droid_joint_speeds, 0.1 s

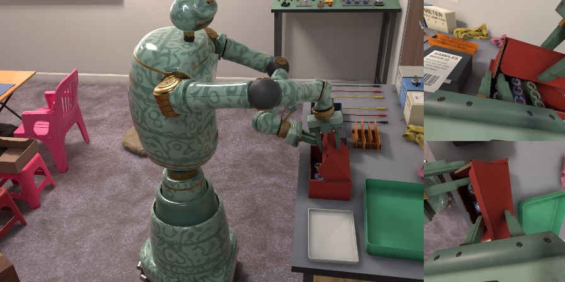R joints 114 22 -118 89 114 -76 -3, 571 -118 142, 21 -3 -98, 98 0 21, 46. L joints 80 6 -110 100 37 -116 150, 538 -25 103, 95 0 -33, 1 -100 2, 15. Torso joints 298. Base. Camera 476 -1497 1030, -19 83 -53, 98 18 -6

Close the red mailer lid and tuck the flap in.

[0.00, 0.00, 0.00, 0.00, 0.00, 0.00, 0.00, 0.59, -0.02, 0.00, 0.02, 0.03, 0.01, -0.05, 0.01, 0.87, 0.000, 0.000, 0.000, 0.00]
